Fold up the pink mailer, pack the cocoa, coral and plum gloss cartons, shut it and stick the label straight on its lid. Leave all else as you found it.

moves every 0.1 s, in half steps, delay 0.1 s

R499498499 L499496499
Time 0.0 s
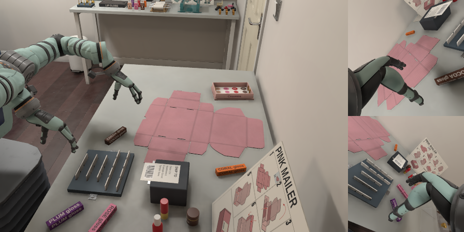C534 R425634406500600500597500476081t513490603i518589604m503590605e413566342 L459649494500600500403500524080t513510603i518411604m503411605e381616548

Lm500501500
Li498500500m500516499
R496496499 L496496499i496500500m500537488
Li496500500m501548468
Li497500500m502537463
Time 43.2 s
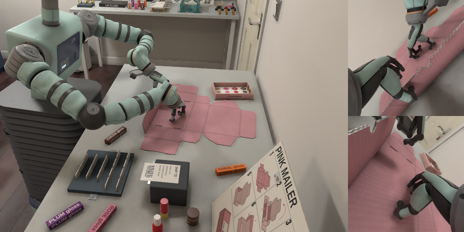C534 R510682510500600500558500582029t515510590i513567591m505537562e438639449 L494668536517598495406517531030t513490591i513432592m505463563e467633620

Rt494500500 L550514488e504502487
L543522489e502506487
L535528491t500497499e500510489
Ri500501502 L527526493t500497499
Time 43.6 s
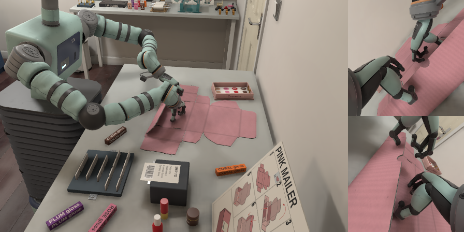C534 R510682510501600500558500581028t512512590i513568591m505537562e438639449 L506671533516599495406517530029t513490591i513432592m505463563e469632617

Lt500497499
Rt498499500 L496506501
Rt499498501 L466484508
Rt500498501i499501503 L439470515
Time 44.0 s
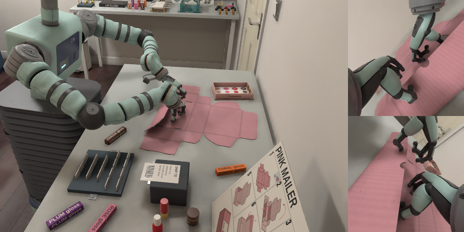C534 R510682510501600500558499581028t510512590i513568591m505537562e438639449 L508672533516599495406517531027t513488590i513433592m505463563e469633616

Rt500498501 L425474518
Rt501498501 L426476519t500501500e496496518
L445462523e500482523
Ri499502503 L466458522t500502501e501476518
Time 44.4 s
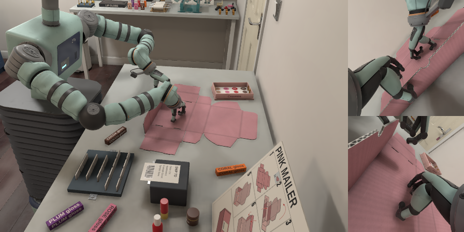C534 R510682510501600500558500582028t510511591i513567591m505537562e439639449 L493666537517598494406518530026t513487590i513433592m505463563e468632621

L484476513
L496494504
Rt502498500i499503502
hold
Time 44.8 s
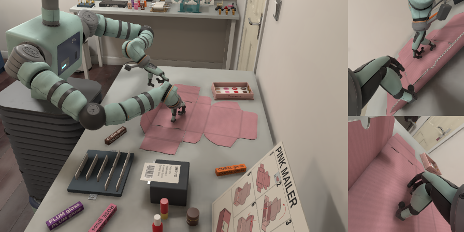C534 R510682510501600500557499582028t511511591i513567591m505537562e439639449 L489661540517598494406518530028t513489591i513433592m505463563e468629624

Rt503498500
Rt504498500i499504503
L503500497
Rt505498500
L501500496
Rt505498500
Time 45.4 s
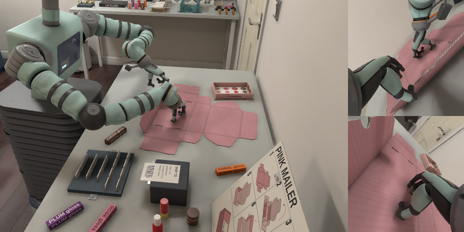C534 R511682510501600500557499582028t511511590i513567591m505537562e438639449 L489661540517598495406517530028t513489591i513433592m505463563e468629623

Ri498504503
Rt506498500 L501498501t500501500i500499500
L498498513504512499500t500506504i500493505
Rt506497500i498505503 L495496527510524499500t500510510i500488512
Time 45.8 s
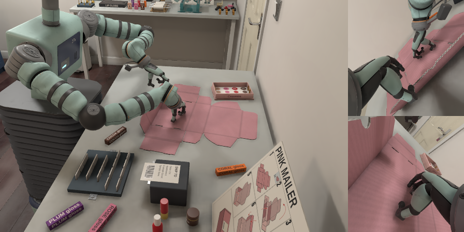C534 R511682510501600500557499582028t511512590i513567591m505537562e438639449 L489661540517598495407517532029t513489591i513432592m505463563e468629623

Rt506497500 L493496535514530500500t500514513i500484513
L492494538514532500500t500516509i500486507
L494494537514532500500t502512503
L493496535514532500500t500506499
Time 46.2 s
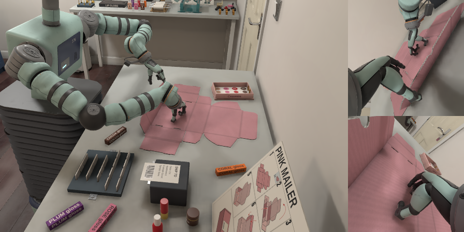C534 R511682509501600500557499582029t512511590i513569591m505537562e438639449 L487660547517599500415515551052t513504604i512414605m505463563e464624633

L494496537514532500500t499503499i500498499
Ri499502503 L494494537514532500500i500499500
L493494535514532500500t499501500
L493496535514532500500
